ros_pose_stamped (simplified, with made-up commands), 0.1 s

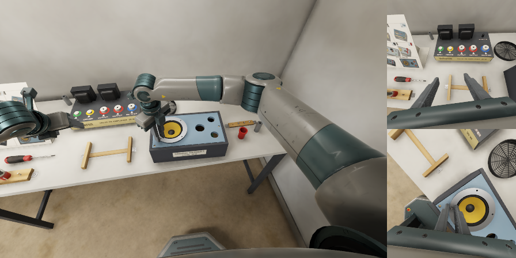R 566 90 132, 0 0 -100, 72 -70 1, 16. L 585 425 211, 56 14 -82, 24 -97 0, 78. Base. Camera 131 -6 723, 61 -7 -79, -11 -99 0
right_pose: {position: {x: 0.5658, y: 0.0898, z: 0.1322}, orientation: {x: 0.921, y: 0.389, z: 0.001, w: 0.002}}
right_gripper: {position: 0.0165}
left_pose: {position: {x: 0.5852, y: 0.4252, z: 0.2113}, orientation: {x: -0.947, y: -0.115, z: -0.298, w: 0.036}}
left_gripper: {position: 0.0779}
base: {forward: 0.0000, left: 0.0000, turn_left: 0.000}

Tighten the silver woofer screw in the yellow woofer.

right_pose: {position: {x: 0.5658, y: 0.0901, z: 0.1312}, orientation: {x: 0.921, y: 0.389, z: 0.000, w: 0.002}}
right_gripper: {position: 0.0005}
left_pose: {position: {x: 0.5854, y: 0.4252, z: 0.2111}, orientation: {x: -0.947, y: -0.114, z: -0.298, w: 0.036}}
base: {forward: -0.0002, left: 0.0001, turn_left: 0.000}
